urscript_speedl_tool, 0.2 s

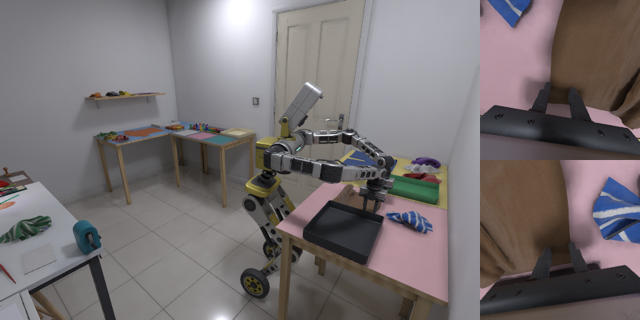R 637 646 1015, 0 100 0, 76 0 -65, 34. L 754 647 1148, -1 100 0, -76 0 65, 34. Base. Camera 1429, -1 34 94, 100 2 0

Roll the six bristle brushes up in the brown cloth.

speedl(in_tool([-0.001, 0.003, 0.035, 0.00, 0.00, 0.00]), a=5) # right
rq_move(177) # right
speedl(in_tool([0.000, -0.001, 0.034, 0.00, 0.00, 0.00]), a=5) # left
rq_move(175) # left
set_base([0.000, 0.000, 0.00])
